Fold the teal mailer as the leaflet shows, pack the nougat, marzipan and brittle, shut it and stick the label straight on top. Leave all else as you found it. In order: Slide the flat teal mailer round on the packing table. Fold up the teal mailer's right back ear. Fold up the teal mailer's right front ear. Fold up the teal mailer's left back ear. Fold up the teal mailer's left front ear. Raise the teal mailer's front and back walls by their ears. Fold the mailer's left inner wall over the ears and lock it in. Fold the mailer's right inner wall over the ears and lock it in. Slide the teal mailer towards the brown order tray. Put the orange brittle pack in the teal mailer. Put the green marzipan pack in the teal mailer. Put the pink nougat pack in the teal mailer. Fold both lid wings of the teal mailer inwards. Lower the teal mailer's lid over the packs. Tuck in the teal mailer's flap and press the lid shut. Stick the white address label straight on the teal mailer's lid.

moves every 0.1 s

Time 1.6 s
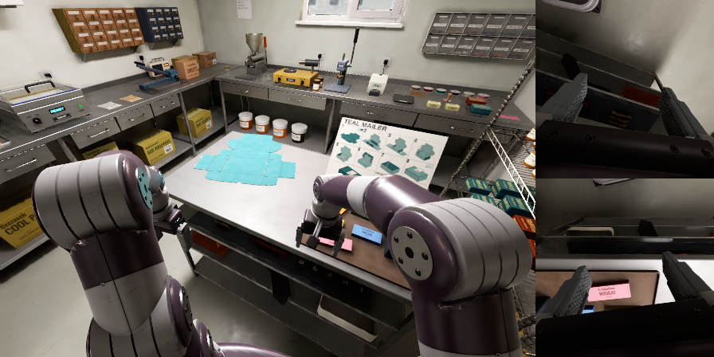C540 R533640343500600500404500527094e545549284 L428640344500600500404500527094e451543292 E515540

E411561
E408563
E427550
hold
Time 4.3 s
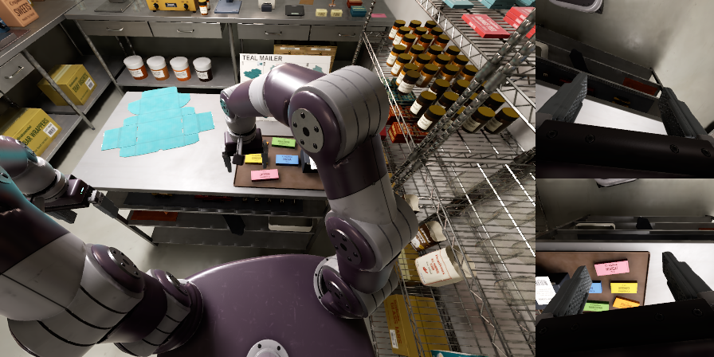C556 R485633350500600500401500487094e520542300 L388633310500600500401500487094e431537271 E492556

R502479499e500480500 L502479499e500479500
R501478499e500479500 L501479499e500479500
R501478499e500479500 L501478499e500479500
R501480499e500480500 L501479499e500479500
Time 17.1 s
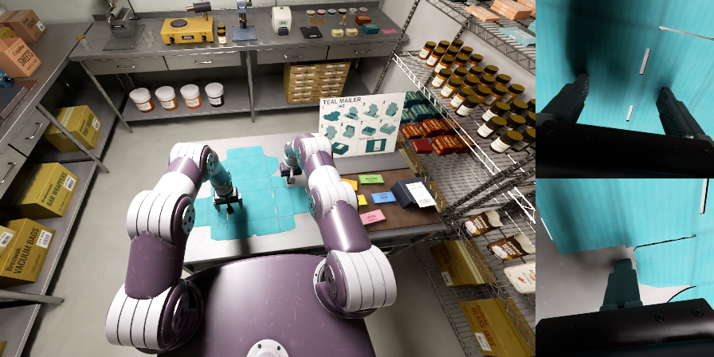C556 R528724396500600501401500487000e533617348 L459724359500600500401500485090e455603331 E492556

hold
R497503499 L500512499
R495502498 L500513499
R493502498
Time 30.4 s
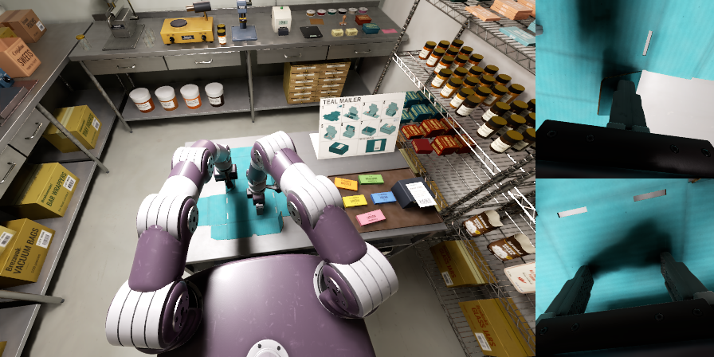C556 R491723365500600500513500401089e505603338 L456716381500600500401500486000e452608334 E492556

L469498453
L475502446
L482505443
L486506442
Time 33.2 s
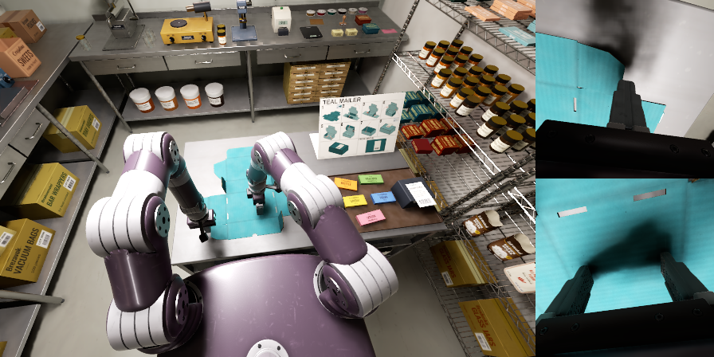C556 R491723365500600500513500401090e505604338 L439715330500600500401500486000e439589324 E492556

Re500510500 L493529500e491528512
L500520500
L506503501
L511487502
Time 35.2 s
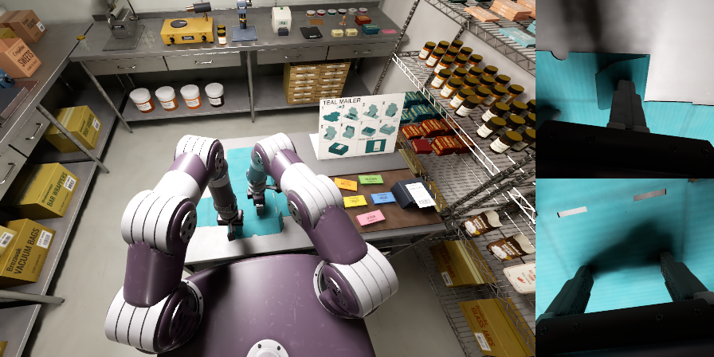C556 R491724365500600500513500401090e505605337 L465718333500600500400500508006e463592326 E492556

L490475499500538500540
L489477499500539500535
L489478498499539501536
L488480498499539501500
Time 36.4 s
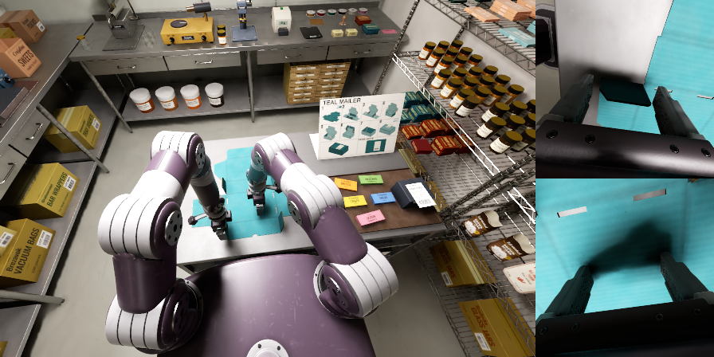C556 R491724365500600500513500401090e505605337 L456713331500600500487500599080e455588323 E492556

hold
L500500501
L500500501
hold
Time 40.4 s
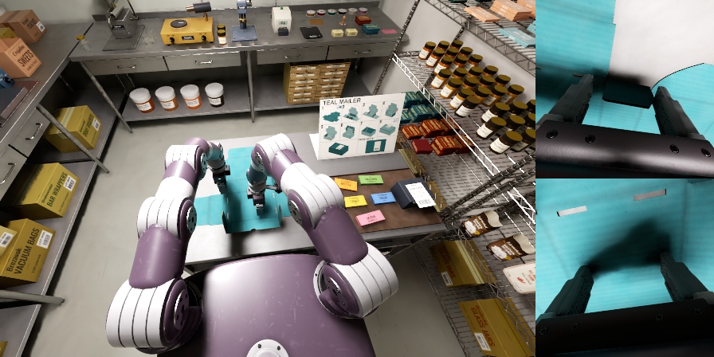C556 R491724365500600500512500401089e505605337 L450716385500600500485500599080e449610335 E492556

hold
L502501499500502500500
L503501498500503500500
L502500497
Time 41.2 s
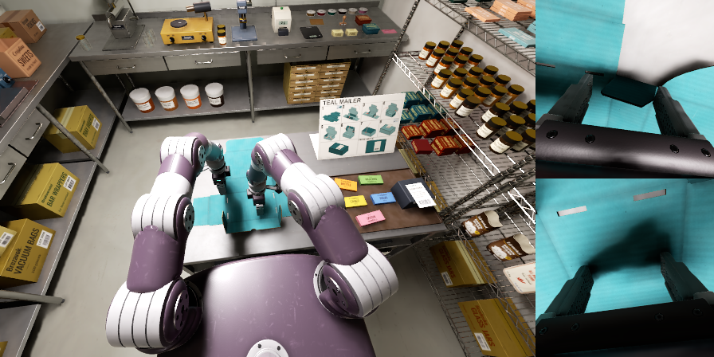C556 R491724365500600500513500401089e505605337 L452710380500600502488498599081e450602334 E492556

L504489472498500500489
L504493470
L505499468496501500482
L504504472
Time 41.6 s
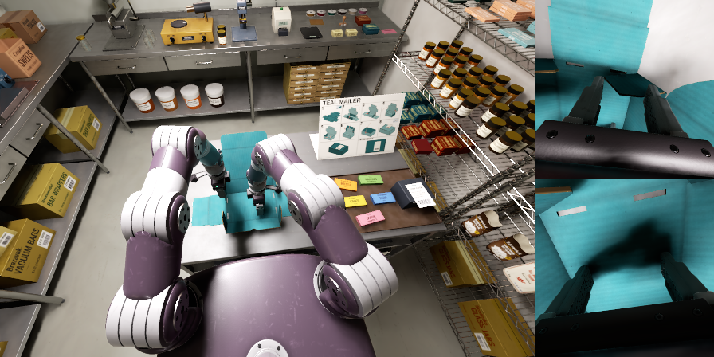C556 R491724365500600500513500401089e505605337 L453706371500600503488497599054e451591332 E492556

L504510477496500499482
L503512484497500499500
L502511490498500500486
L501509494499500500500
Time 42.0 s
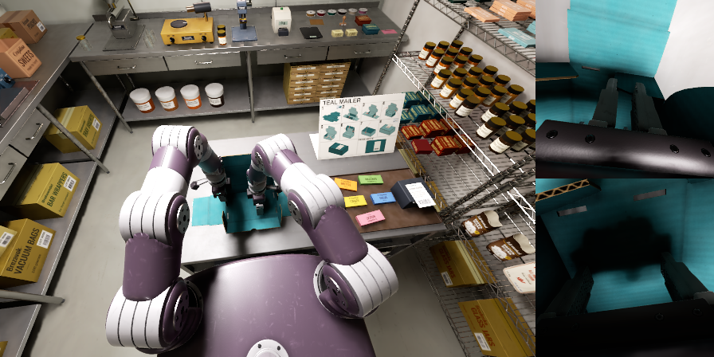C556 R491724365500600500513500401089e505605337 L454708364500600502488498599022e452590331 E492556

L501506496501500500490
L501507496501501500500
L501507495500501500495
L501508496499500500500
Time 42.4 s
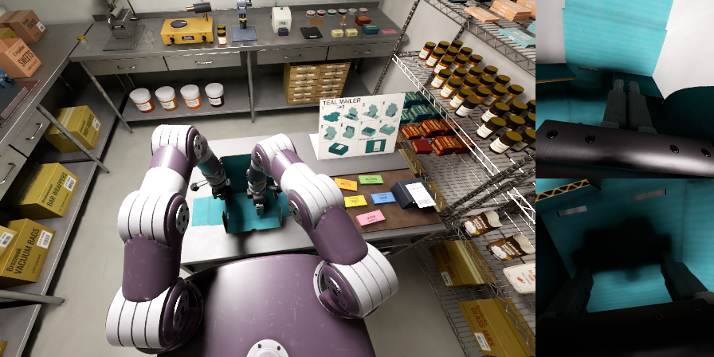C556 R491724365500600500513500401089e505605337 L454709364500600506488494599007e452589331 E492556

L501509495499500500500
hold
hold
R501500496
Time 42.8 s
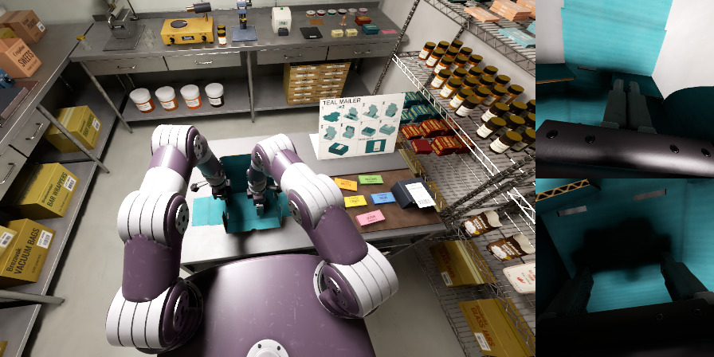C556 R491724365500600500513500401090e505605337 L454709364500600507488493599006e452589330 E492556

R502486496
R503465498
R508451497500500500484
R522454492501501502500
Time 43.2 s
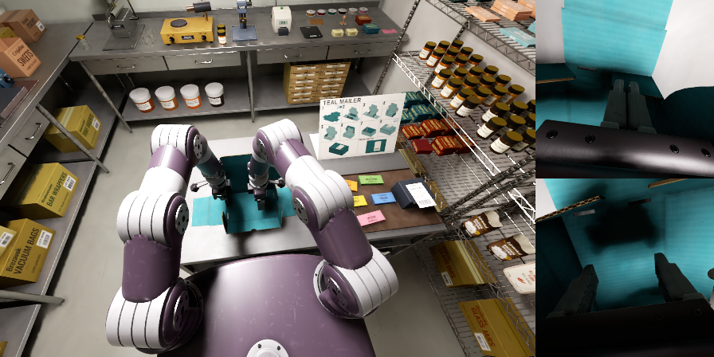C556 R494709363499600501513501401074e507592335 L454709364500600507488493599006e452589330 E492556

R536464486503502504493
R542478478503501504500 L501509495
R541490472502501502500
R532501474
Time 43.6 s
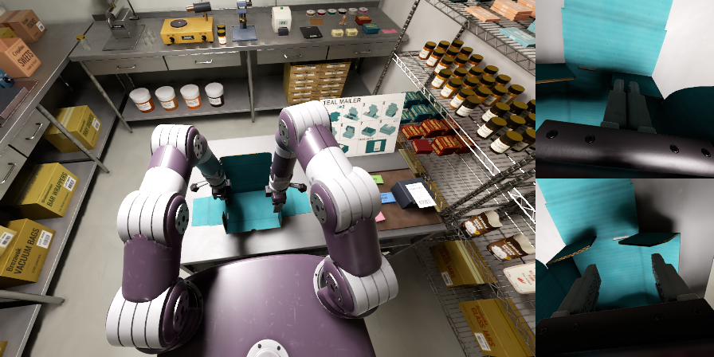C556 R510701353494600505511506401068e518577332 L454709364500600507488493599007e452589330 E492556

R521508480500501498500
R511513489500500497500
R504514498500500497500
R500508507500500500500
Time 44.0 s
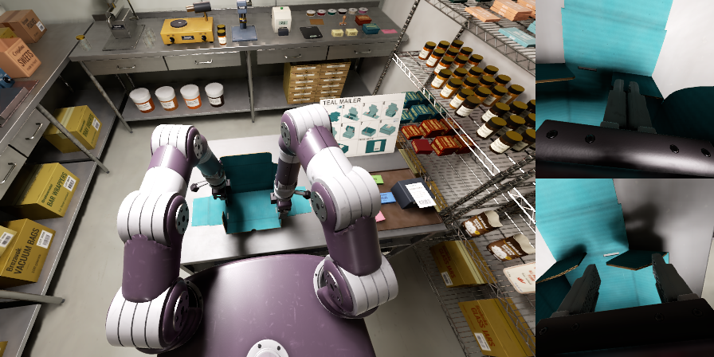C556 R514706350497600504511505401069e520580333 L454709364500600507488493599006e452589330 E492556

R498500514500500502500
R496500522501500502500
R494502526501500502500
R492506528
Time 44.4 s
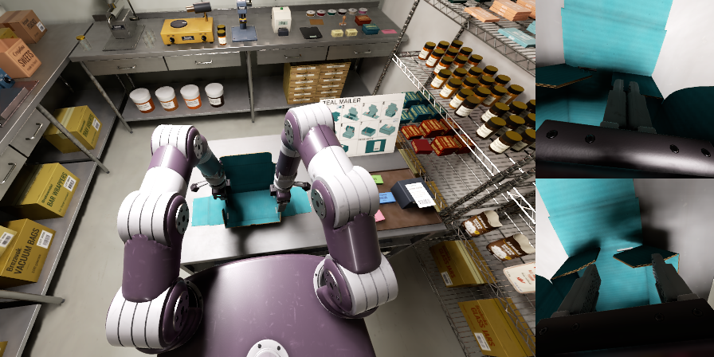C556 R513704359495600503511504401069e522581335 L454709364500600507488493599007e452589330 E492556

R492509527
R493512523
R494514517
R496515510500501500500
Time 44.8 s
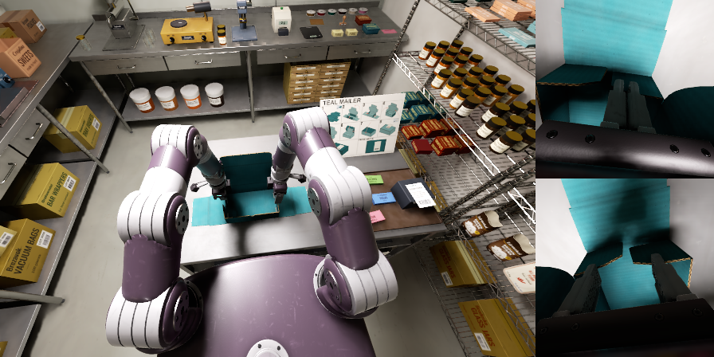C556 R511707368495600503512504401068e521585338 L454709364500600507488493599006e452589330 E492556

R498514503498501500500 L500507495498499500500
R500511498 L497498494498495500500
L491489492497489500494
L480487493498476499500
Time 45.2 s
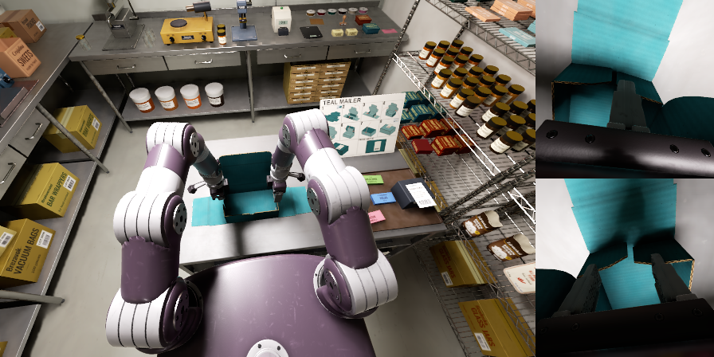C556 R510707369494600502511503401068e521588339 L451706362499600505475495597000e451586329 E492556

L471493491499464499500
L467498489499458499500
L466501489499457499500
L464509491499458499500
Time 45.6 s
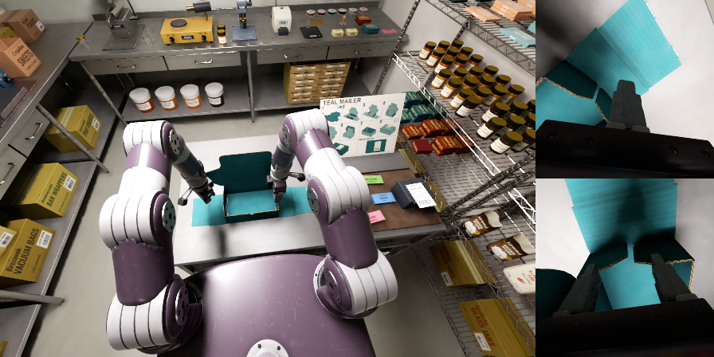C556 R510707369495600502511503401068e521588339 L436706357499600503422497563000e441584327 E492556

L461517492499458499500
L459522492499458500500
L460526493499459500500
L467530495499466499500
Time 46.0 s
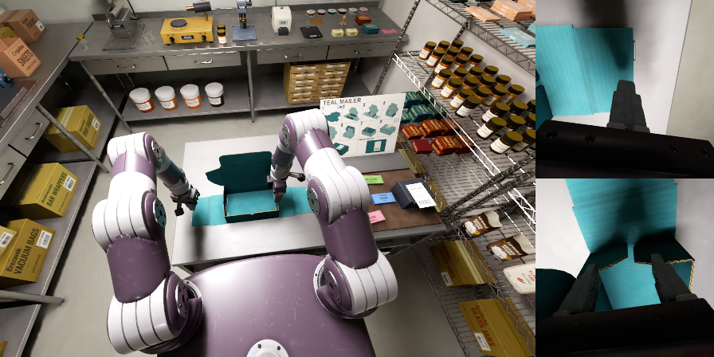C556 R511707369495600503511503401068e522587339 L419717355500600500400500505000e428594327 E492556

L475532496500475500500
L487525498500486501500
L497516499
L501508500
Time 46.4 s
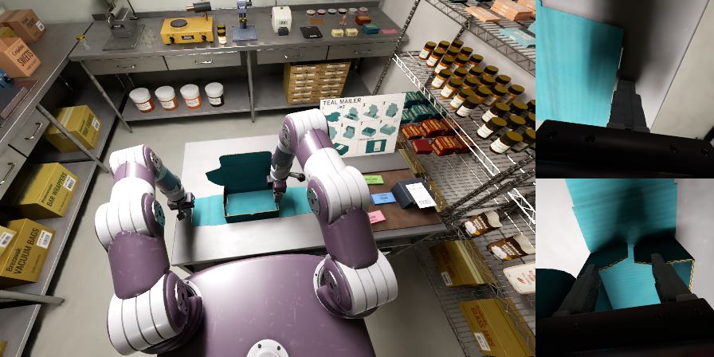C556 R510708370495600503511503401068e521588339 L414725354500600500401500487000e422604328 E492556

hold
hold
hold
L504504500
L507503500
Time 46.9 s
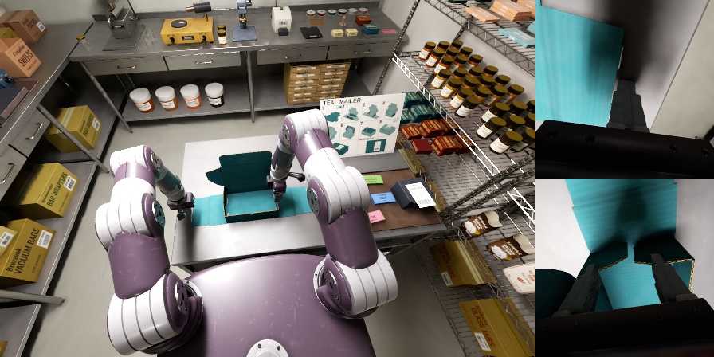C556 R510707370495600502511503401067e522588339 L414725355500600500401500487000e422604328 E492556

L509503500
L509502500
L507500500
L505496499
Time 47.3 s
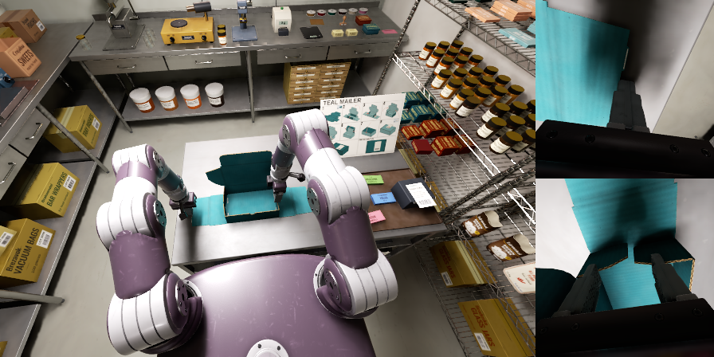C556 R511707370495600503511503401067e522588339 L415725355499600500401499487000e424604329 E492556

L506490500
L507483500
L511478501
L514475501
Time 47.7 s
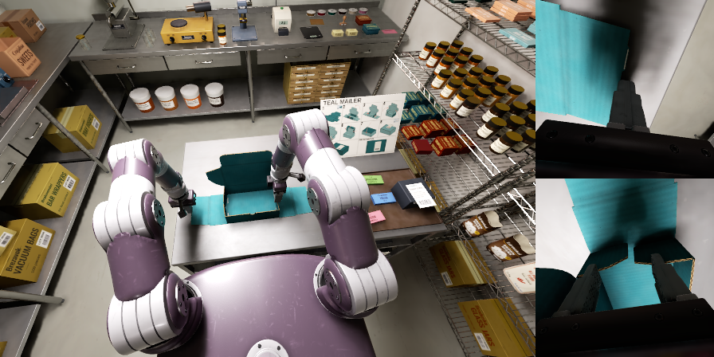C556 R511707369495600503511503401068e522587339 L417719355499600500401499487000e426598328 E492556

L519475502
L524478503
L529483504
L527488503
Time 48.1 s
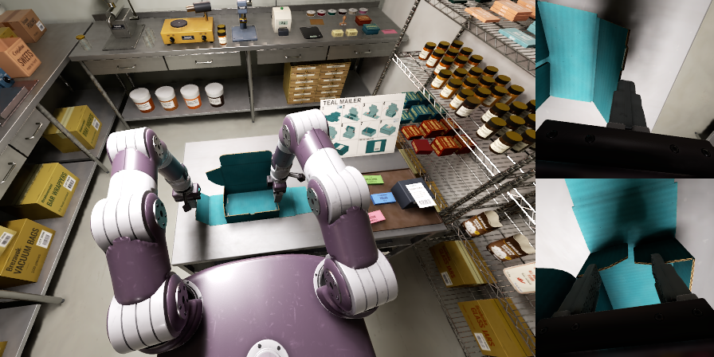C556 R511708370495600503511503401068e522588339 L425709356499600500401499487000e432589327 E492556

L503495500
L476501496
L462513495
R501509495 L462525495
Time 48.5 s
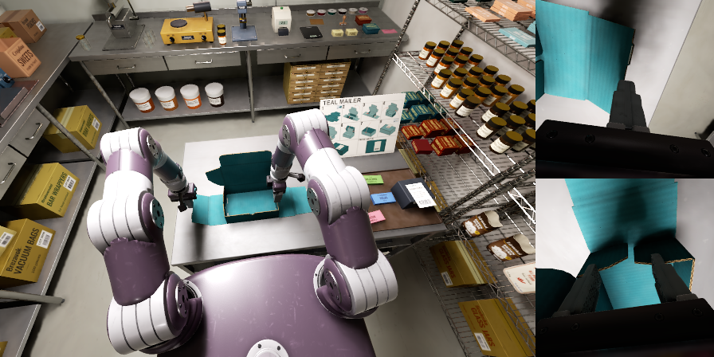C556 R510707369494600503511503401068e521587339 L418710355500600500401500487000e426590326 E492556

L476534496
L491536498
R502509495498500500500 L503526499
L509512501
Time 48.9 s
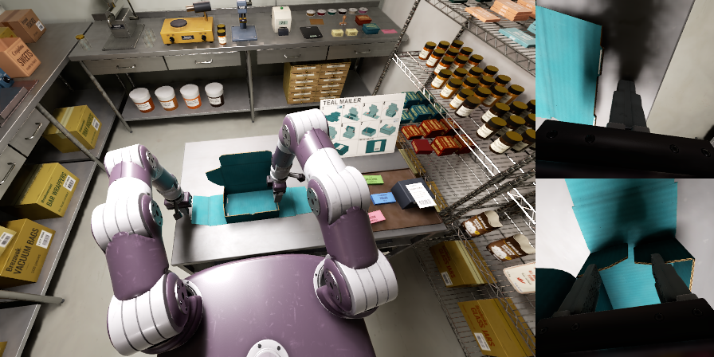C556 R511707369495600503511503401068e522587339 L412724354500600499401500487000e422603327 E492556

L511501501
Re499508501 L512494501e506493505
L513483502
L514473503
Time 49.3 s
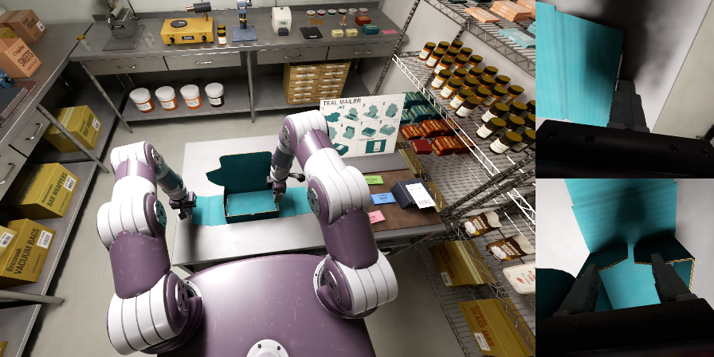C556 R511708369495600502511503401068e522588339 L417722354500600500401500487000e425601329 E492556

L520471503
L526476503
L531485504
L531493504
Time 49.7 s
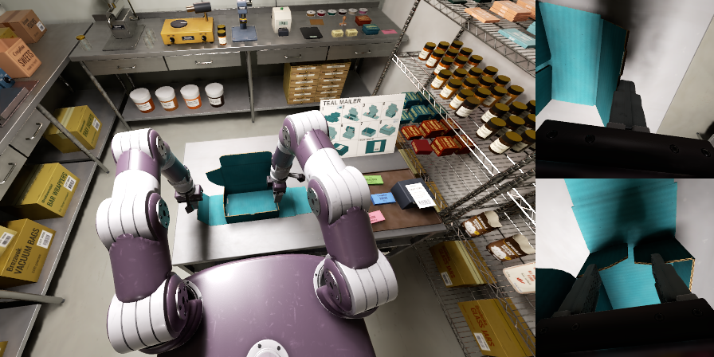C556 R511708370495600502511503401067e522588339 L427712356499600500401499487000e433591329 E492556

L520498502
L508500501
hold
L501500500
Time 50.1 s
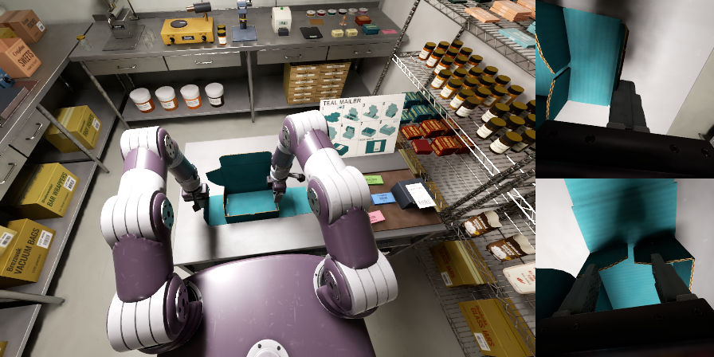C556 R510708369494600502511503401068e522588339 L432711356500600500401500487000e436590329 E492556

L502500500500500500514
L509501501
L513504501500500500540
L501513500
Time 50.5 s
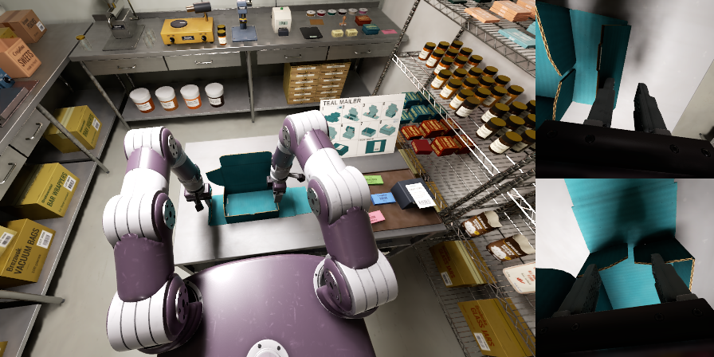C556 R510708369495600502511503401068e522588339 L434712357500600500401500487040e438591330 E492556

L485522498
L477528496
L478529496
L489521497
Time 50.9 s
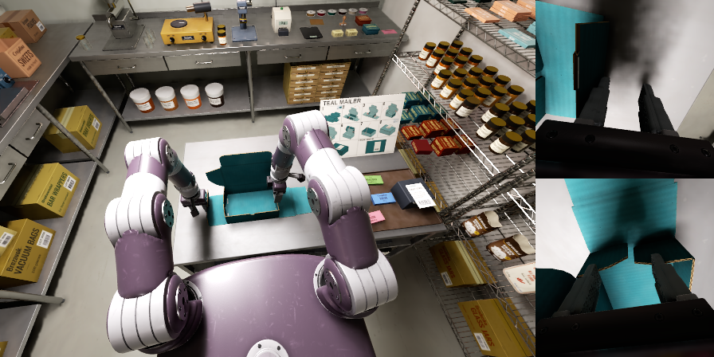C556 R511708369495600502511503401068e522588339 L426724356500600499401500487040e432601331 E492556

L500511499
L507503500
L511501501
L510501501
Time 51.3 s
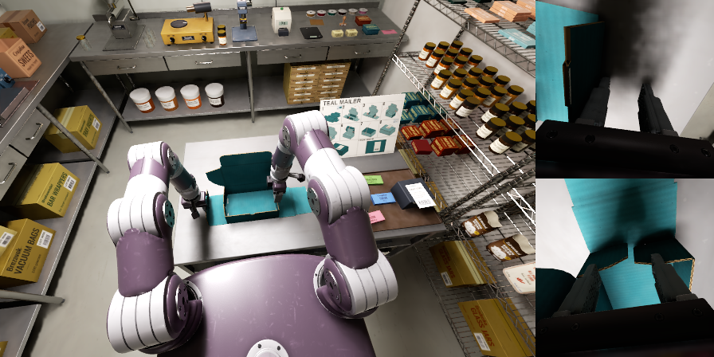C556 R511708370495600502511503401068e522588339 L427726356500600500401500487039e432604331 E492556

L507500501
L506497500
L506494500500500499500
L507489501501500496500
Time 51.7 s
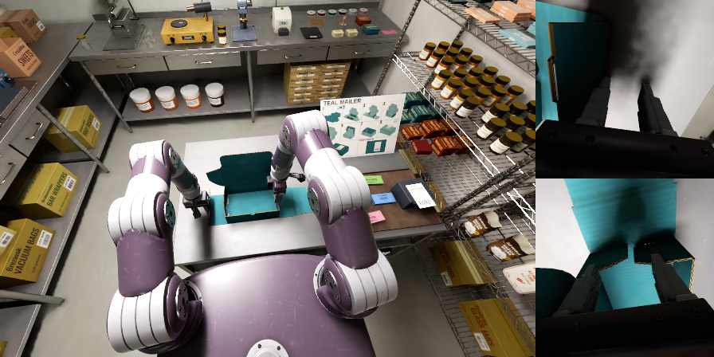C556 R511708369495600502511503401068e522588339 L429725356500600500401500488038e434602331 E492556

L509484501501500493500
L511479502501499491500
L515477503501499489500
L521477504502500489500
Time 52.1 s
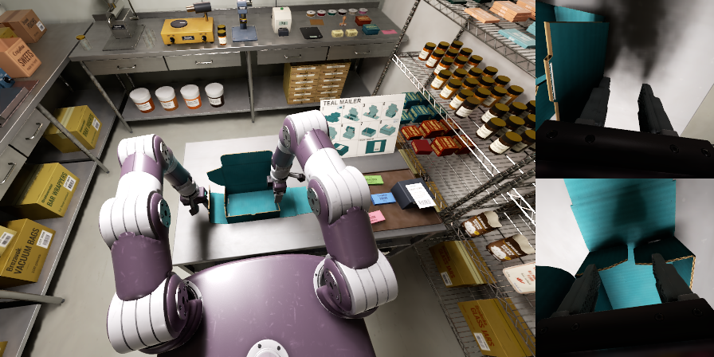C556 R511708370495600502510503401068e522588339 L432717356511599501401512487039e431596329 E492556

L527480504502500490500
L535487505501500491500
L537493505501500492500
L524496503
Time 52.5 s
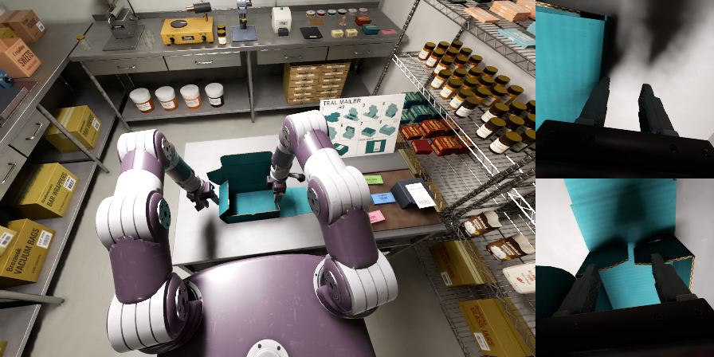C556 R511708369495600502511503401067e522588339 L444711358524597503404524488040e435592328 E492556

L509498501500500498500
hold
R501509496
L498500500
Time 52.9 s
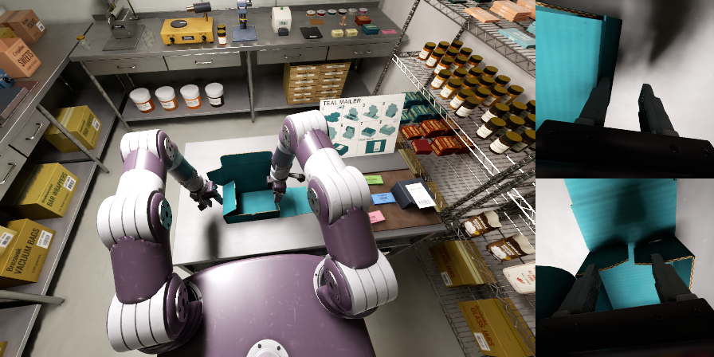C556 R511708369495600502511503401068e522588339 L446711358525597503404526488040e436592328 E492556

L484503498501500497500
L468507496501500494500
L462512495501500492500
L467514495501500491506
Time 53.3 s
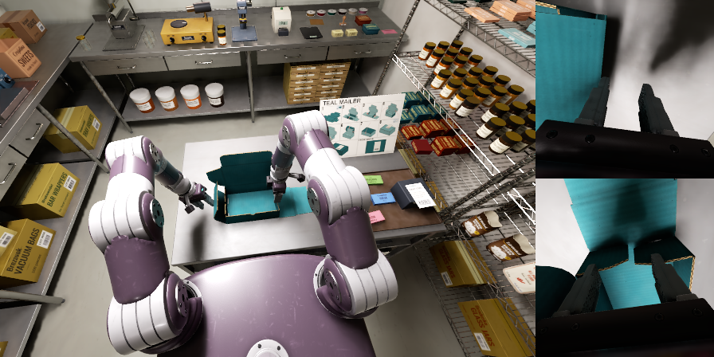C556 R510708369494600502511503401068e521588339 L436713357531595503406532488040e424597327 E492556

L484505498501500491500
L501495500502500489508
L513493501502500486500
L522495502502500484504
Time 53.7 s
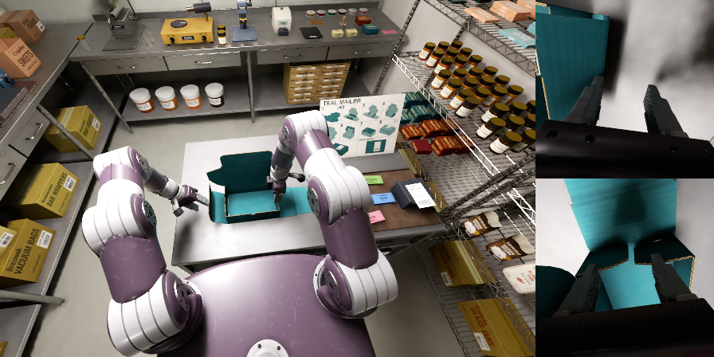C556 R511708369495600503511503401068e522588339 L432714356547588505413547489054e416602324 E492556

L530497503502500485500
L536497504502500487500
L533491504501500492500
L528488503
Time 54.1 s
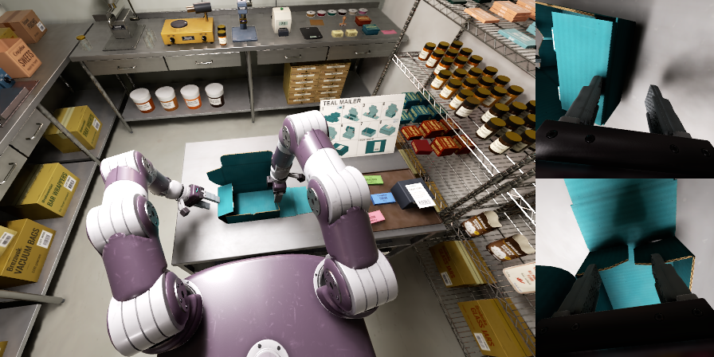C556 R511708370495600502510503401068e522588339 L445711358565575508425566491058e419605326 E492556

L526487503499500505500
L525488503498500511496
L524494502497500517500
L519502501497500522486
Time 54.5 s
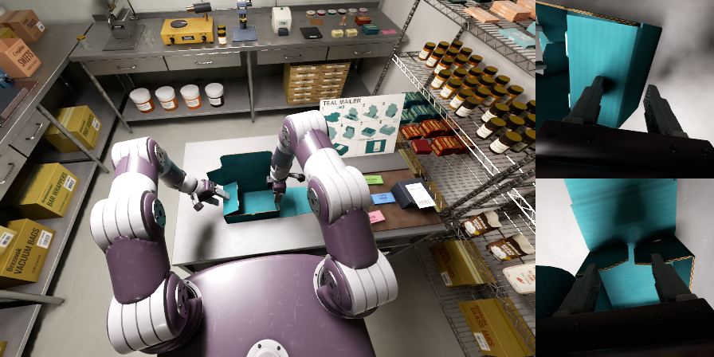C556 R510708370495600502510503401068e522588339 L455707359553585506416553489054e431595327 E492556

L510505500497500523500
L501505499496500523489
L497505499496500521500
L496506499497500519491
